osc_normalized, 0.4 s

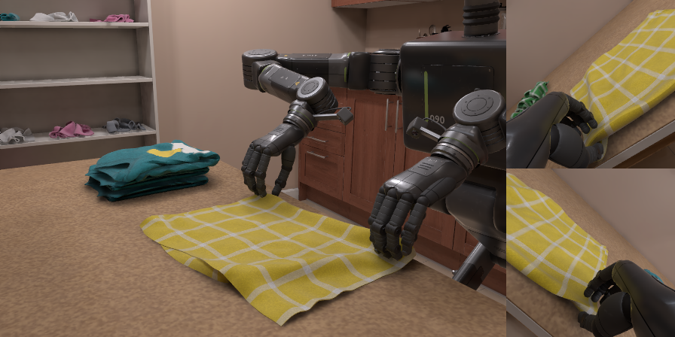R 451 -159 843, 21 1 -98, 97 9 21, 22, tips 15 28 124, 21 65 125, 4 65 125, -12 66 121, -28 68 110. L 449 156 843, 21 -2 -98, -97 8 -21, 22, tips 15 -28 124, 21 -66 125, 4 -66 125, -13 -66 121, -28 -68 109. Base. Camera 935 562 1122, -51 -82 -26, -85 53 -1

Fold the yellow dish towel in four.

[-0.038, -0.007, -0.001, -0.010, 0.105, -0.001, 0.21, 0.000, -0.035, 0.000, 0.000, 0.037, 0.000, 0.000, 0.036, 0.000, 0.000, 0.036, 0.000, 0.000, 0.037, 0.000, -0.036, 0.004, -0.003, 0.018, 0.108, 0.002, 0.18, 0.002, 0.048, 0.000, 0.000, -0.033, 0.000, 0.000, -0.032, 0.000, 0.000, -0.032, 0.000, 0.000, -0.033, 0.000, 0.000, 0.000, 0.000]
